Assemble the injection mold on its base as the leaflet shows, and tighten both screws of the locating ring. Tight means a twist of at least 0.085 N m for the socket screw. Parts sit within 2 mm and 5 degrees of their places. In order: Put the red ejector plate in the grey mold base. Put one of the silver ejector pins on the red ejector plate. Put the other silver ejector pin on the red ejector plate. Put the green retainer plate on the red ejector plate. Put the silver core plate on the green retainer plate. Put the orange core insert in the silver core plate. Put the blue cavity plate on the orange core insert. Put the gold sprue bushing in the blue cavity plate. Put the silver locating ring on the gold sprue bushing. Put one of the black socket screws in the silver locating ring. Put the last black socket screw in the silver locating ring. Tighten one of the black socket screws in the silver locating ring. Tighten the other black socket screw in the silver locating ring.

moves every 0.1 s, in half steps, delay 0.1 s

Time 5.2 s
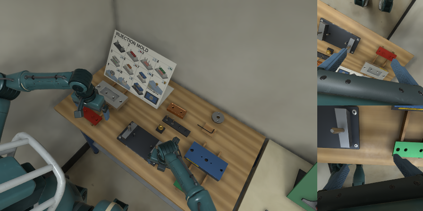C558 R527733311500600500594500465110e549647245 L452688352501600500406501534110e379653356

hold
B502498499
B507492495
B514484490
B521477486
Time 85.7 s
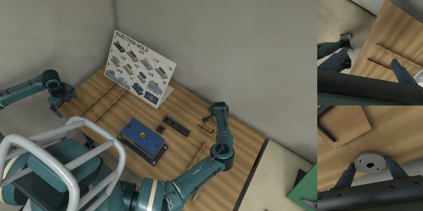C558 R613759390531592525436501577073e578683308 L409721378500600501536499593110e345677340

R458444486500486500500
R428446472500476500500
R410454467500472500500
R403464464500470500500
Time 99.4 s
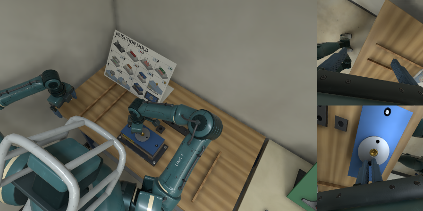C558 R498729353500600500490500401008e550635316 L409721378500600501536499593110e345677340

R499502496498500501500
hold
R499502496498498501512
hold
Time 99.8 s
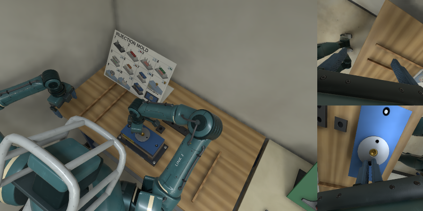C558 R498729353500600500489500401008e550635316 L409721378500600501536499593110e345677340

hold
hold
R501496502
R507480502500496500500
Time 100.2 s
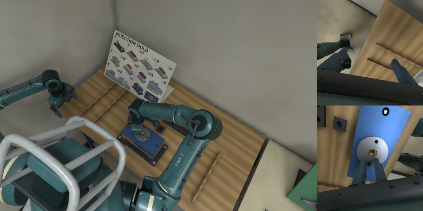C558 R497729352500600499490499401020e550635316 L409721378500600501536499593110e345677340

R518468505500490500509
R543474510500480500500
R566490515501470502500e559526473
R577502518500464500500e574550475
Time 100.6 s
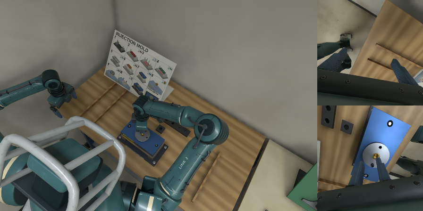C558 R504724354500600499501499400029e555635312 L409721378500600501536499593110e345677340

R581506517500462500500e572562475
R581514517500462500500e559552473
R581522518502462499500
R579528519501462497500e541546479
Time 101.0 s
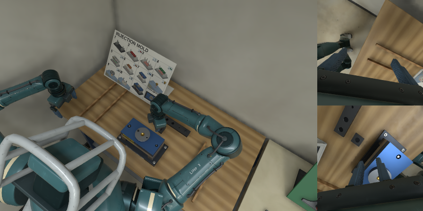C558 R522726358500600499529500404029e570646307 L409721378500600501536499593110e345677340

R579534519499464498500e540554479
R579538517500464500500
R581538517500462500500
R581538518500462500500
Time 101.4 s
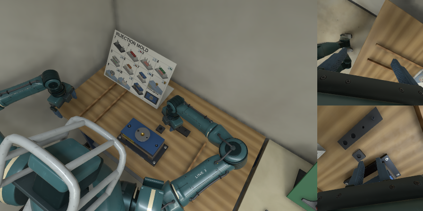C558 R539734361500600499554500416029e578657302 L409721378500600501536499593110e345677340

R579538517500462500500
R574536516501464497500e517540488
R570532516501466497500e513534489
R556526512502474499500
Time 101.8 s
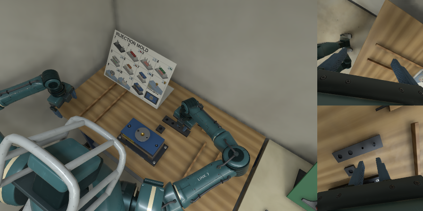C558 R556742365501600499574499433029e582665298 L409721378500600501536499593110e345677340

R536516508500484500500
R516506505500492500500
R505502503
hold
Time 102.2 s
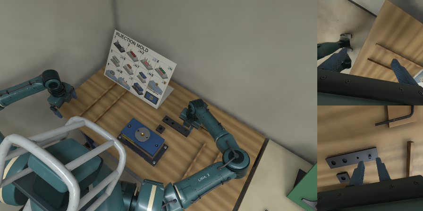C558 R562745366500600499581500442029e583668297 L409721378500600501536499593110e345677340

hold
R498520501
R498538501502500499500
R498542501
R500534500
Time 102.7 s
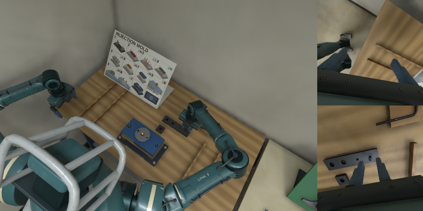C558 R562749366501600500581500442029e583670298 L409721378500600501536499593110e345677340

R500520500
R500508500
hold
R500500500500500500470
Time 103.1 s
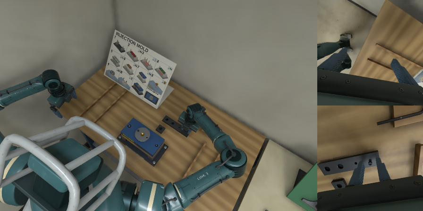C558 R562754366501600500581500442029e583672299 L409721378500600501536499593110e345677340

hold
hold
hold
hold
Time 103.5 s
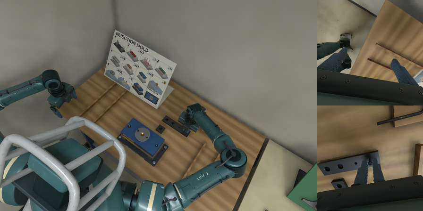C558 R562754366501600500581500442009e583672299 L409721378500600501536499593110e345677340

hold
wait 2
R497480499
R492456496500496500500e501478491
R473438488500488500500e501470489
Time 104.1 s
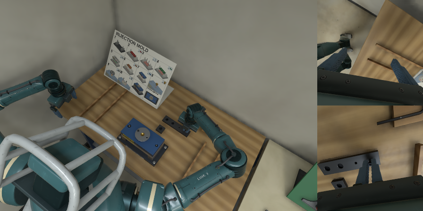C558 R562753366501600500581500442008e583671299 L409721378500600501536499593110e345677340

R449436478500478500500e500468487
R430440472500470500500e498472492
R418444467498466501500
R416448466498466501500
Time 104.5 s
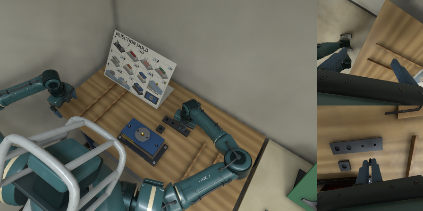C558 R552739362501600501589500455008e583665296 L409721378500600501536499593110e345677340

R416448466500464500500
R413448464500464500500
R414450466498464501500
R416456466498464501500e474466525
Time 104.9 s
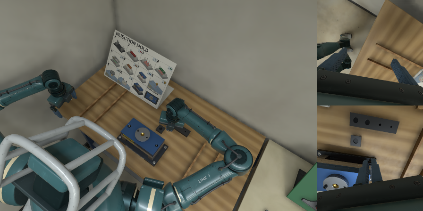C558 R534728355500600501598500479008e581659298 L409721378500600501536499593110e345677340

R416464466498464501500
R420478466498466501500
R428494470499470503500
R450510480501480502500
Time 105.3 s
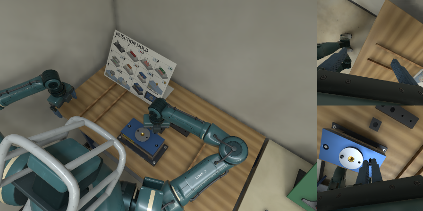C558 R515720348501600500600499506008e575653304 L409721378500600501536499593110e345677340

R474520489501482502500
R491516497500450500500e497508509
R497506499500412500500e498512507
R498500501500396500500
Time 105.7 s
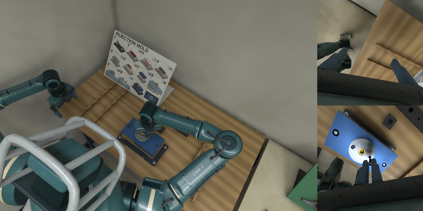C558 R508722345500600500598500522008e573654308 L409721378500600501536499593110e345677340

R501500502500394500500e505514503
R503500501500392500500
R500500500502392499500
R500500500502392499500e503510501
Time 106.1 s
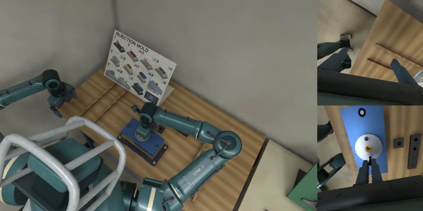C558 R508723345499600500546501589008e573657308 L409721378500600501536499593110e345677340

R500500500502390499500
R500500500500390500500
R500500500499392498500e501512504
R501500502501392497500
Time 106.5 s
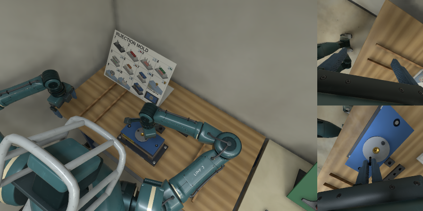C558 R508723345499600500467500594008e574660309 L409721378500600501536499593110e345677340

R500500500502392499500e501510502
R502500499500392500500
R500500500500392500500
R500500500500392500500e501508502
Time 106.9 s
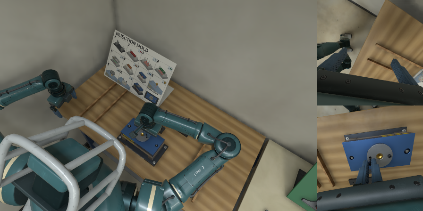C558 R508723345500600500409500541008e575662309 L409721378500600501536499593110e345677340

R500500500500390500500
R500500500500392500500
R500500500502400499500e502508499
R500500500502436499500
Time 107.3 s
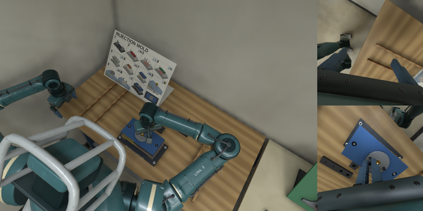C558 R508723345499600500407499463008e575665310 L409721378500600501536499593110e345677340

hold
hold
hold
R500502500497500499500
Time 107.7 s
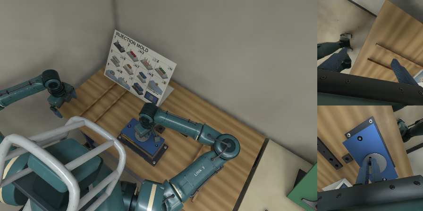C558 R508723345500600500421500438008e575665310 L409721378500600501536499593110e345677340

R500506500
R500512500497500499500
R500518500
R500518500
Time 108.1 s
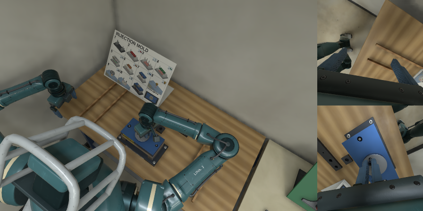C558 R508725345501600499421500438008e575666310 L409721378500600501536499593110e345677340

R500518500
R500518500
R500516500
R500510500
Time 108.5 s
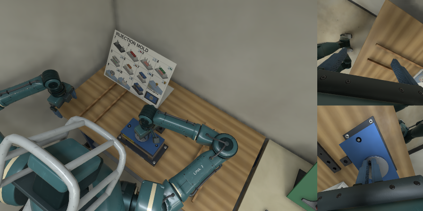C558 R508729345501600499421500438008e575668311 L409721378500600501536499593110e345677340

hold
hold
R501502502500542500500
R501502502500586500500e501492497
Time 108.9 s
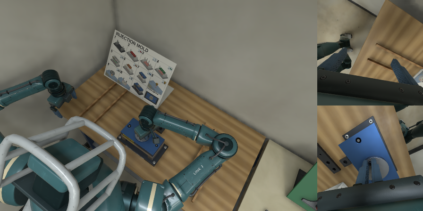C558 R508729345501600499419500441008e575668311 L409721378500600501536499593110e345677340

R501502502500604500500
R501502502500606500500
R501502502500606500500e497488499
R501502502501606497500
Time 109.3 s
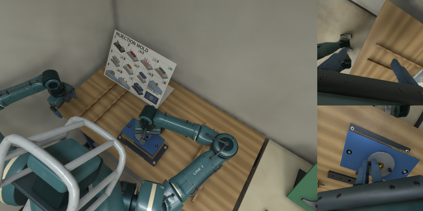C558 R508729345500600498401500512008e575667311 L409721378500600501536499593110e345677340

R501502502501606497500
R501502502499608498500
R501502502500606500500e499490498
R501502502499606498500
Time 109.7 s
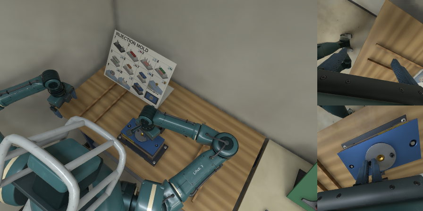C558 R508729345500600499438501579008e574665311 L409721378500600501536499593110e345677340

R501502502499606498500
R501502502499606498500e496490501
R502502499500606500500
R502502499499606498500
